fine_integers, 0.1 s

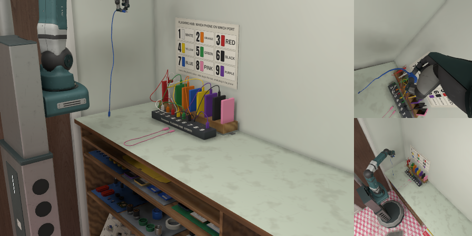R 494 248 554, 3 1 -100, 88 47 3, 5, tips 18 33 106, 18 60 108, 6 45 63. Base. Camera -550 -1573 732, 56 76 -32, 80 -60 -1
49435,24826,55363,15994,26797,405,465,1801,3289,10623,1833,5965,10806,631,4542,6269,0,0,0

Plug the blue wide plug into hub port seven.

49428,24838,55369,16007,26772,392,0,1893,4164,10206,2004,5008,10292,631,4544,6260,0,0,-2
